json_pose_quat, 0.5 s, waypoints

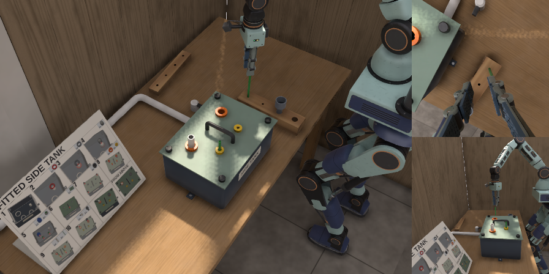R 451 167 227, 0 1 -100, 73 -69 0, 30. Base. Camera -113 1239 1324, 36 -52 -78, -82 -57 -1
{"arm": {"position": [0.451, 0.167, 0.227], "rotation": [0.002, -0.919, -0.395, -0.002], "gripper": 0.030}, "base": [0.000, 0.000, 0.000]}

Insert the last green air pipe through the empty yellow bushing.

{"arm": {"position": [0.461, 0.132, 0.219], "rotation": [-0.001, -0.919, -0.395, -0.001]}}
